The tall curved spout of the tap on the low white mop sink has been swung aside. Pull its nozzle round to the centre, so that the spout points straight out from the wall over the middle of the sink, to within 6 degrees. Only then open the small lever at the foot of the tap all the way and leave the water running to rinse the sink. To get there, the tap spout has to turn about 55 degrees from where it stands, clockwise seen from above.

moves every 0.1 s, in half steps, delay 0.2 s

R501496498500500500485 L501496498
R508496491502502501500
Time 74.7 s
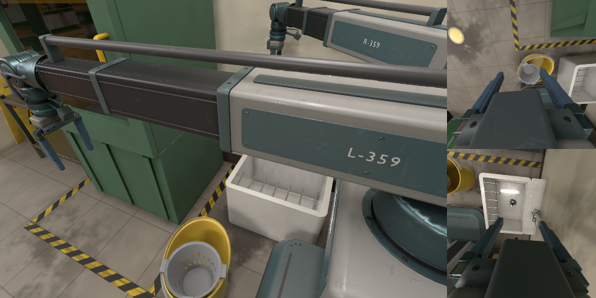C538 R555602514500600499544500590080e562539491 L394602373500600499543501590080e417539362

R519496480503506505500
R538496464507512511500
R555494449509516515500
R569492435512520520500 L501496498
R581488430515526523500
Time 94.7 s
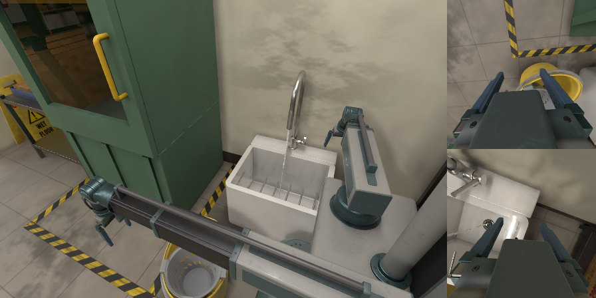C538 R634693489504595532598502481080e624633446 L394696372500600499543501590080e416633362

hold
hold
hold
hold
hold
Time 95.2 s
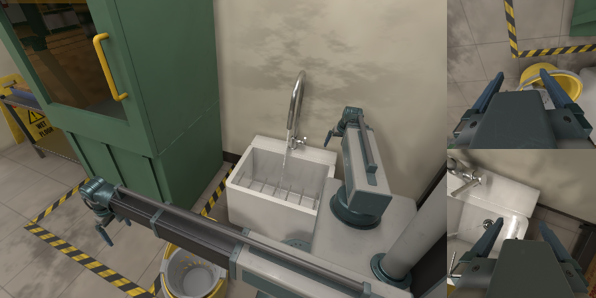C538 R634693489504595532598502481080e624633446 L394696373500600499543501590080e417633362

hold
hold
hold
hold
hold
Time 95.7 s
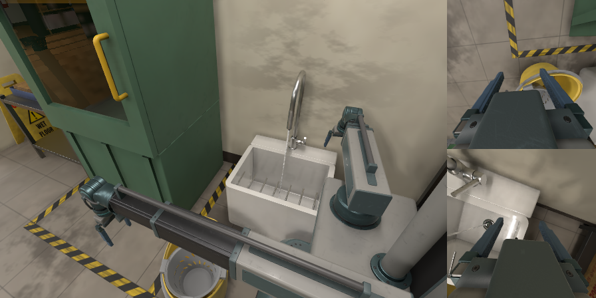C538 R634693489504595532598502481080e624633446 L394696373500600499543501590080e417633362

done
